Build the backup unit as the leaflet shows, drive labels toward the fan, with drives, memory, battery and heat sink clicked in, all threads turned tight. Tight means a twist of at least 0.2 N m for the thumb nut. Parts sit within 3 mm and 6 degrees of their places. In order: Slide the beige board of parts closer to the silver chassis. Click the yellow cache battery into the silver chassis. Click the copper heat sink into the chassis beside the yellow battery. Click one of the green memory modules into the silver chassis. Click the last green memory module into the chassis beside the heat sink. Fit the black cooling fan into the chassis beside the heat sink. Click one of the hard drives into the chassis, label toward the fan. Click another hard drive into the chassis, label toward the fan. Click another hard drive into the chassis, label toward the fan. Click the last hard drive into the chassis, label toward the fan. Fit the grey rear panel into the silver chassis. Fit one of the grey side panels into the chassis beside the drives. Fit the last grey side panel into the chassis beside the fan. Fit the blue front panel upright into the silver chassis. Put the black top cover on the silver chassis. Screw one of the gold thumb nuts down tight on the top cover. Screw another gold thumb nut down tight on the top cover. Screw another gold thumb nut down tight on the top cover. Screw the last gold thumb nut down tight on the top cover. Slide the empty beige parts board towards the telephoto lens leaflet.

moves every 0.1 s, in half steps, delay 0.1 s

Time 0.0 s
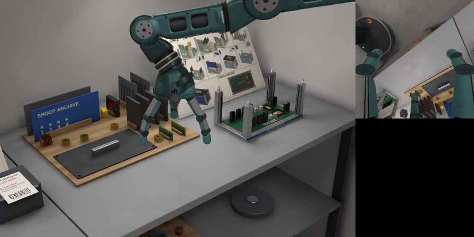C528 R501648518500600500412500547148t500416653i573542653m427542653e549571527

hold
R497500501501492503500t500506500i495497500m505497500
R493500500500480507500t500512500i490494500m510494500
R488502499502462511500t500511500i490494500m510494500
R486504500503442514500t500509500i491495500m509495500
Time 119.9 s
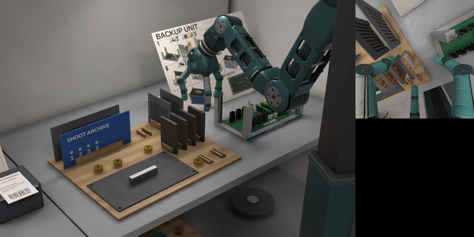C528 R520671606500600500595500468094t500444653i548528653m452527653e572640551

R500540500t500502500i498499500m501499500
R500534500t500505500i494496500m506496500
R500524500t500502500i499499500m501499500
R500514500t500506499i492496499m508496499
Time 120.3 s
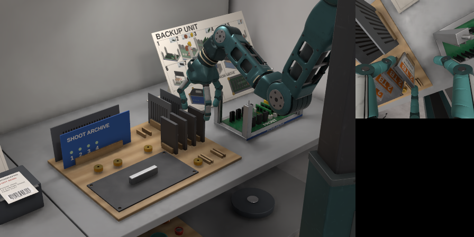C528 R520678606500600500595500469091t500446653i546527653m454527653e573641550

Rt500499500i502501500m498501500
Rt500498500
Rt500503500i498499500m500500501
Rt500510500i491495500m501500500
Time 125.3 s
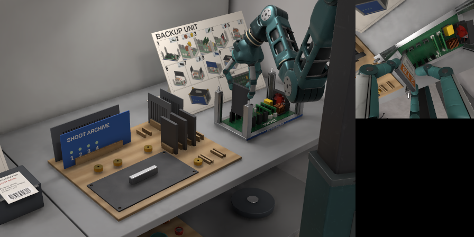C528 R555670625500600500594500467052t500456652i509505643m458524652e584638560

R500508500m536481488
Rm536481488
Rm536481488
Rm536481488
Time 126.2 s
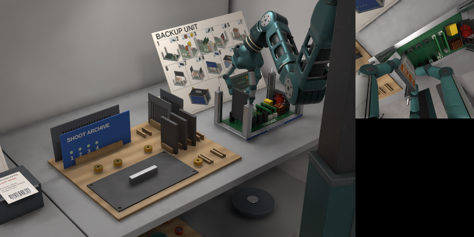C528 R555675625500600500594500467052t500456652i509505643m458524652e585639558

R499520497m536481488
R500518500m536481488
R500518500m536481488
R499518497m536481488
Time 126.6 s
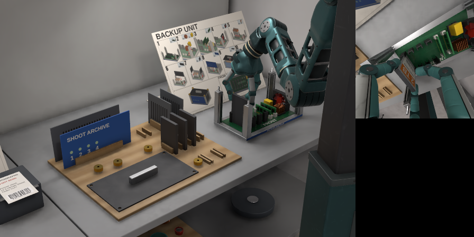C528 R555679625500600500594500467052t500456652i509505643m458524652e585640557

R499522497t500527492m537481488
R499526497m537481488
R501526498m537481488
hold
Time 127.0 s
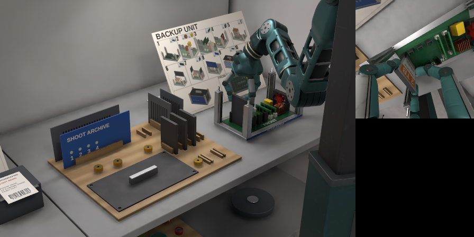C528 R555679625499600500594501467052t500457652i509505643m458524652e585640557

hold
hold
R501512498498500499500
R500504500500500500500t500521495m528484492
R500504500t500507499m510494499
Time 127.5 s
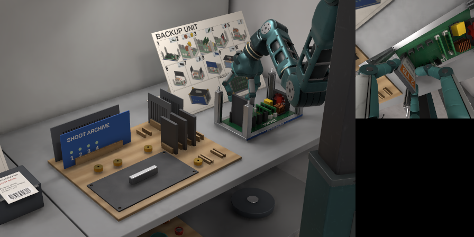C528 R555680625498600500594502467052t500457652i509505643m458524652e585640558

Rt500499500m500500501
Rt500499500i501501500m499500500
R498504499t500499500i502501500m499500500
Rt500498500i503502501m499501500
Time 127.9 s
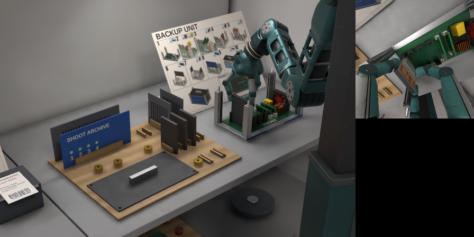C528 R555680625498600500594502467056t500454652i510506643m456526653e585640557

Rt500495500i509505503m496502500
Rt500488500i523513507m491505500
Rt500491500i529517508
Rt500496500i525515506m496502500
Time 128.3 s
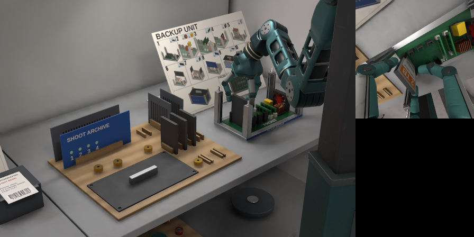C528 R555680625499600500594501467069t500449652i519511646m452528653e585640557

Rt500502500i516509502
Ri508505500m500500499
R500498500i504502500
R500486500
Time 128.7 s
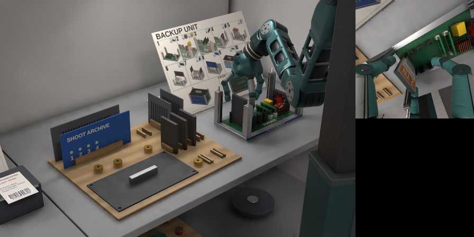C528 R555680625499600500594501467093t500446652i544525652m449529653e585640557

R500470500t500498500i503502501m497502500
R498452499
R495438497499500502500
R484434491497500505500m501499500
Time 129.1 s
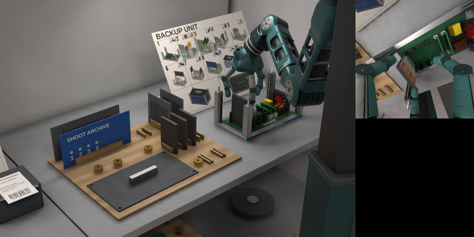C528 R555675625499600500594501467097t500445652i547527653m448530652e585639558

R473442483494500505500m503498500
R453454473489500509500m504498500
R436466463485500514500m504498500
R421482456483498517500
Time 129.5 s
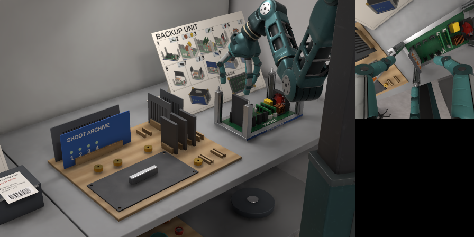C528 R549663622494600496594504467096t500444652i548527653m449529652e583637562

R415494451482498519500
R411510449481500521500
R411520449481500521500
R418530453484498520500
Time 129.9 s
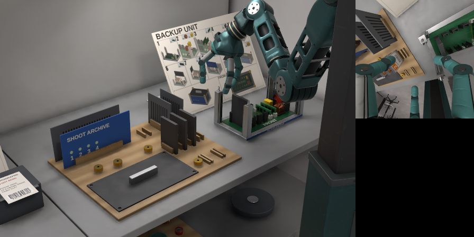C528 R529662610480596482593513466095t500444652i548527653m452528652e578638559

R425534458486498517500
R443538466488500514500
R458538473492500512500
R477534487
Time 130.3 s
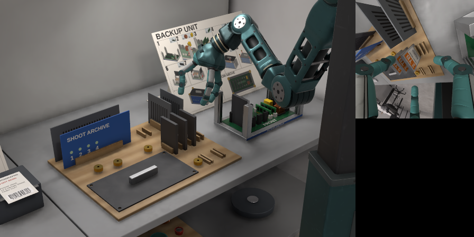C528 R516667602471592473592519466095t500444652i548527653m452528652e576639556

R491526496
R500516500499502502500
hold
hold
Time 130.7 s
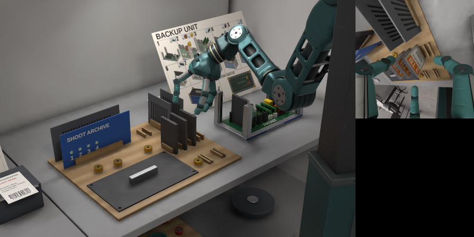C528 R513673600468590472591521465095t500444652i548527653m452528652e577640553

hold
R501510498
R503524499
R503536499
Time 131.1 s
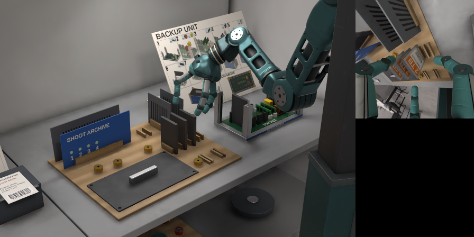C528 R513675600468590472591521465095t500444652i548527653m452528652e577640553

R500538500t500502500i499499499m502499500
R500532500t500505500i494497499m507496500
R500524500t500502500i499500500m501499500
R500514500
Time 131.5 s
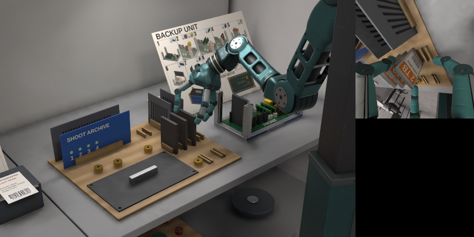C528 R513682600468590472591521465087t500448652i544526652m456526652e578641552

hold
hold
Rt500503500i498499500m503498500
R500500500501500498500t500509500i493496500m508495500
Rt500512500i490494500m511494500
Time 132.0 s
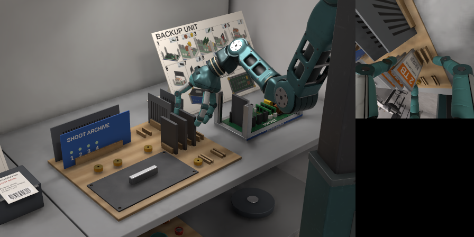C528 R513682600468590472591521465088t500448652i546526653m455526652e578641552

Rt500512500i490494500m510494500
Rt500505499i494497499m507496499
Rt500517496i482490494m523487494
Rt500528491i471483487m536479486
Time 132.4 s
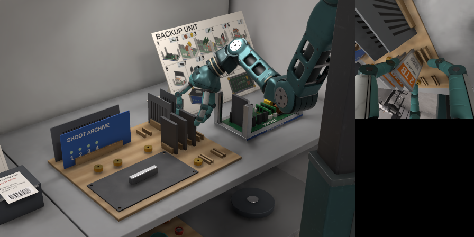C528 R513682600469591472591521465074t500453653i535520652m458524653e578641552

Rt500532490i470483486m540477483
Rt500536488i478488489m543475481
Ri492495497
Ri500500502m542476481
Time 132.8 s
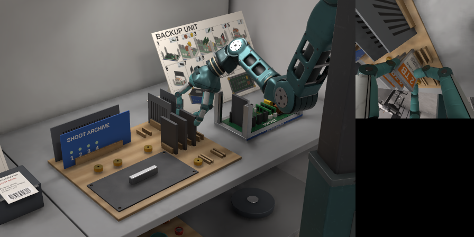C528 R513683600469591472591521465048t500455652i504502638m459523652e578641552

Rt500533490i504502505m541477483
Rt500531491i505503505m538478485
R501498498t500528492i506503504m536480487
R501490498t500527493i505503502m534481488
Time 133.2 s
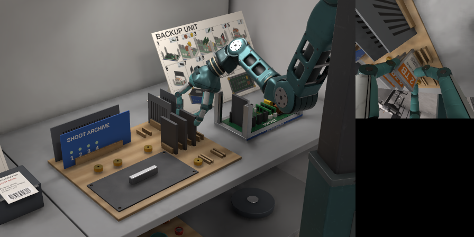C528 R513682600469591472591521465051t500455652i508505644m459523652e578641552

R500478500t500526493i504502501m533481489
R499468502
R500462500t500528492i499499499m536480487
R500468500t500530491i496498497m538479485
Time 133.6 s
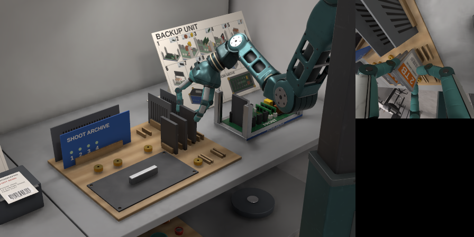C528 R513678600469591472591521465054t500455652i512507645m459524652e577641552

R502476501t500531491i495497497m539478484
Rm539478484
R500494500i499499500m539478485
Rt500530491i501501501m538479485
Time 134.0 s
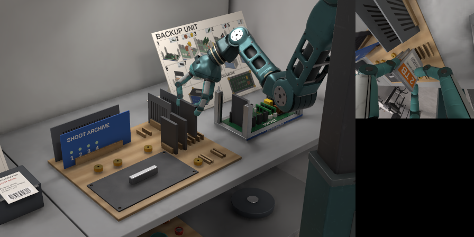C528 R514674600469591472591521465050t500455652i507504642m459524652e577640553

Rt500529492i503501502m537480486
R500498500t500528492i503502502m536480487
R502484501
R505466503m536481487
R515440510
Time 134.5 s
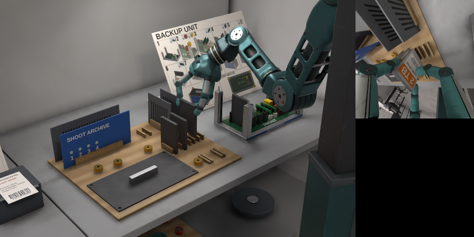C528 R514672600469591472591521465052t500455652i510506644m459524652e577640554

R526422515m536481487
R541410526i500500499m536481487
R552406534m536481487
R563410539m536481487
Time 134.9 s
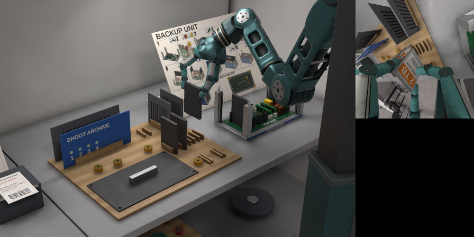C528 R520656604468591473591521465053t500455652i510506644m459524652e577637561

R570416543t500529492i499499500m537480486
R578426546t500530491i498499499m539479485
R582436550500502500500t500531491i497498499m539479485
R586456552t500530491i498499499m539480485
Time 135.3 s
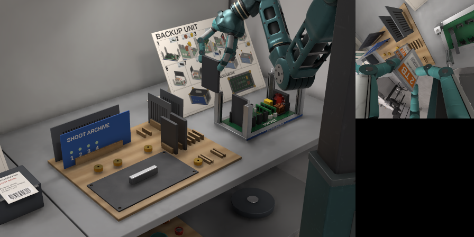C528 R534640613468591473591521465052t500455652i509505643m459524652e582630573

R585478553i500500501m538480485
R576504548t500529492i502501501m537481486
R568528542t500528492m537481486
R557558534i502501501m536482487
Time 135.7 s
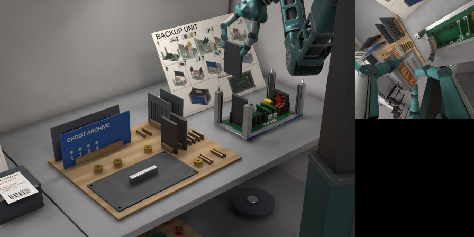C528 R549636623468591473591521464051t500455652i508505643m459524652e588626579

R546582529t500527493i502501501m536482488
R531598519500502500500m536482487
R521602512m536482487
R513592506t500528492i500500499m537482487
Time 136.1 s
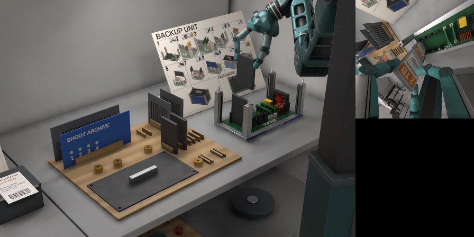C528 R559654629468590472591521463053t500455652i510506644m459524652e593629576

R506576502t500529492i499499499m537481486
R502554501m538481486
R500534500t500530491i498499499m539481485
R500516500m539481485
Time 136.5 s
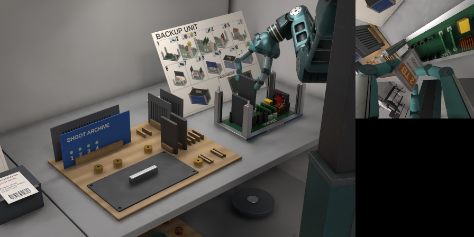C528 R560667630468590472591521463052t500455652i510506643m459524652e594630574

Rm539481485
Rt500529492i500500501m538481486
Ri501501501m538482486
Rt500528492m537482487
R500504500m537482487
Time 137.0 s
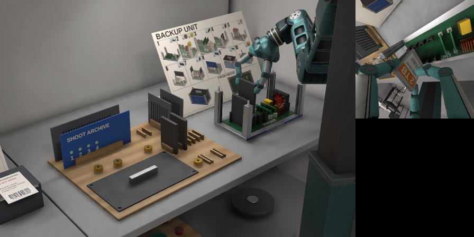C528 R560670630468591473591521463052t500455652i509505643m459524652e593631573

R500510500498500499500t500527492i501501500m536483487
R500514500m536483487
R500514500m536483487
R500512500t500528492i499500500m538482486
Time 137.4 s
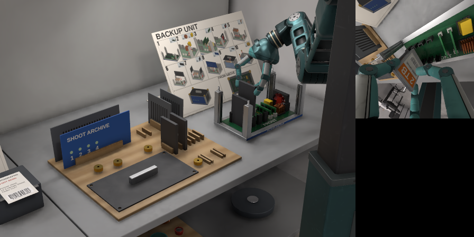C528 R560672630468591472591521463053t500455652i510506643m459524652e593631574

R500512500t500530491i498499499m539481485
Rm540481485
Rm539481485
Rt500529491m539482485
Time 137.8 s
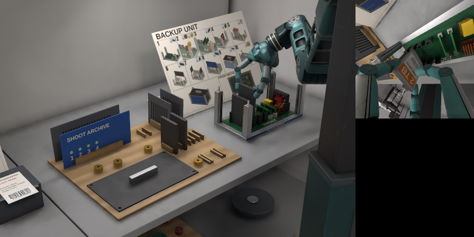C528 R560674630468591472591521463051t500455652i509505643m459524652e593631573

Rt500529492i501501501m538482486
R500502500t500528492i502501501m537483487
R501512498m537483487
R501522498m537483487
R501526498m538483487
R500524500t500529492i499499500m539482486
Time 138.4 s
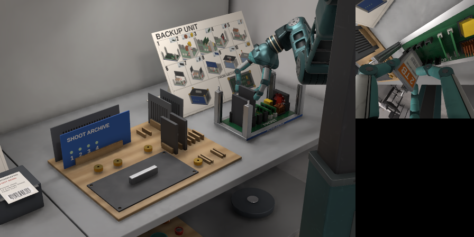C528 R560676629468591472591521463053t500455652i510506644m459524652e593631573

R499520497i498499499m539482485
R499518497t500530491m539482485
R501518498t500529492m539482486
R501518498i501500500m538483486
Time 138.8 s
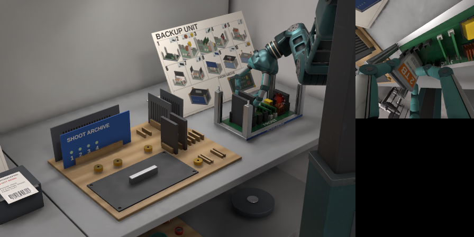C528 R560681629468591472591521463052t500455652i509505643m459524652e593631573

R501522498t500528492i501501501m538483487
R501526498i502501501m537483487
R501526498m537484487
hold
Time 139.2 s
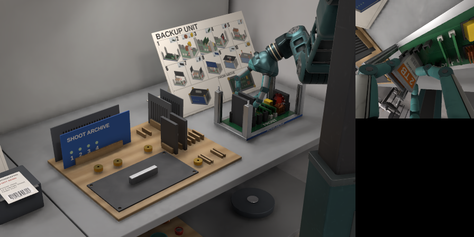C528 R560682629467590472590522463052t500455652i510505643m459524652e594631574

Rt500529492i499499500m536479487
Rt500530491i498499499m537478486
R499518497
R501512498501500498500
R500504500500500500500t500523495m529483492
